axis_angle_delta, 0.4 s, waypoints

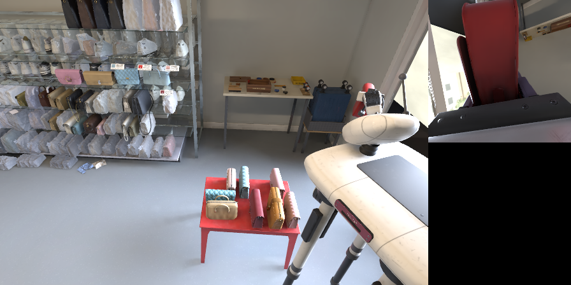R 597 -455 1404, 64 -69 -34, 72 69 -7, 60. Base. Camera -291 707 1969, 77 -24 -59, -30 -95 1

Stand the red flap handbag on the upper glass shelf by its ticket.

position: 0.0 0.1 0.2; rotation: -0.74 -0.67 -0.01 0.6; gripper: 5.1
base: 1.3 4.4 -1.0
